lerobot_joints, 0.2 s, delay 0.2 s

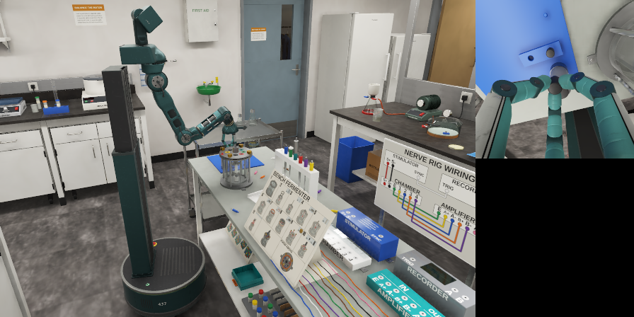R joints -13 15 107 26 -89 145, 472 144 150, 0 1 -100, -57 -82 -1, 12, tips 0 -14 151, 13 7 152, -12 7 151. Torso joints 761. Base. Camera 252 -1790 875, 12 92 -38, 99 -14 -2
{"j1.pos": -13.4, "j2.pos": 14.5, "j3.pos": 106.8, "j4.pos": 25.8, "j5.pos": -89.0, "j6.pos": 145.2, "grip.pos": 8, "thumb_x.pos": 0.0, "thumb_y.pos": -13.9, "thumb_z.pos": 151.4, "index_x.pos": 12.7, "index_y.pos": 7.3, "index_z.pos": 152.0, "middle_x.pos": -11.9, "middle_y.pos": 6.9, "middle_z.pos": 151.3, "t1.pos": 761.1, "forward.pos": 0.0, "left.pos": 0.0, "turn_left.pos": 0.0}

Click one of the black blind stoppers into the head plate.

{"j1.pos": -4.3, "j2.pos": 18.2, "j3.pos": 118.9, "j4.pos": 26.0, "j5.pos": -103.5, "j6.pos": 152.1, "grip.pos": 23, "thumb_x.pos": 0.0, "thumb_y.pos": 16.8, "thumb_z.pos": 129.6, "index_x.pos": -26.2, "index_y.pos": -14.6, "index_z.pos": 115.2, "middle_x.pos": 25.0, "middle_y.pos": -14.1, "middle_z.pos": 117.4, "t1.pos": 761.1, "forward.pos": 0.1, "left.pos": 0.0, "turn_left.pos": 0.0}
